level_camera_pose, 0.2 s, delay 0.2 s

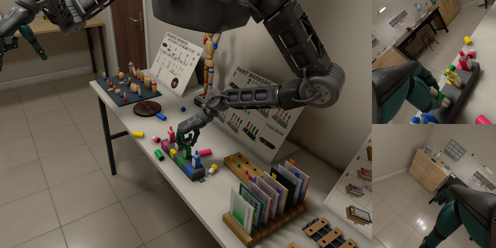R -443 283 742, 0 100 0, -74 0 -67, 96, tips 15 -12 123, 23 106 124, 6 106 125, -10 40 66. L 13 676 900, 0 100 -1, 99 0 10, 17, tips 16 -30 124, 24 -63 125, 5 -62 125, -10 -40 60. Base. Camera 1585, 1 54 84, 100 -1 0
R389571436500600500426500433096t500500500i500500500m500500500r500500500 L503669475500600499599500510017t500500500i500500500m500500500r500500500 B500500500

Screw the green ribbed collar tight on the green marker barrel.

Ri499500500m499500500 L503669475500600500581500441003t500484495i499508498m500509496r500499497
